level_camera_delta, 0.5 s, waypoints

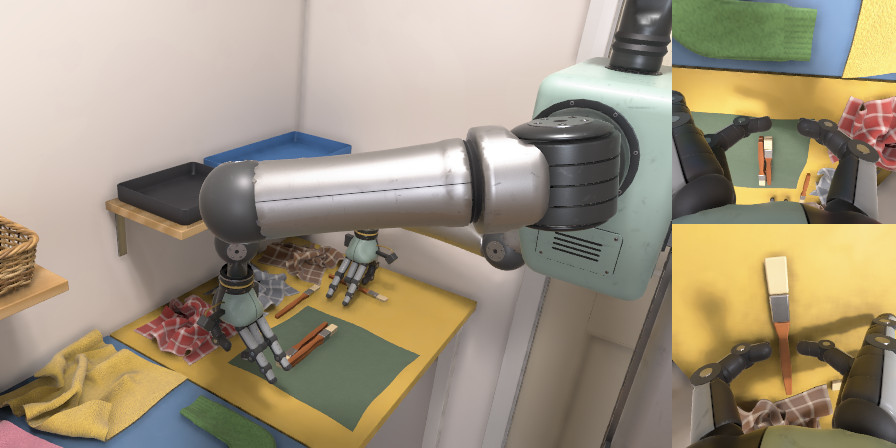R 121 739 1274, -1 100 -1, -59 -1 -81, 25, tips 0 -22 129, 23 98 133, 0 21 131, -23 103 129. L -133 665 868, 0 100 1, -84 0 54, 26, tips 0 23 129, 23 -103 129, 0 -20 130, -23 -100 131. Base. Camera 1549, 3 41 91, 100 -8 0

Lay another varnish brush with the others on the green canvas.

R500510500500499500500t500499500i500505495m500501499r500500500 L500500499500499500501t500500500i500500500m500500500r500497497 B500500500
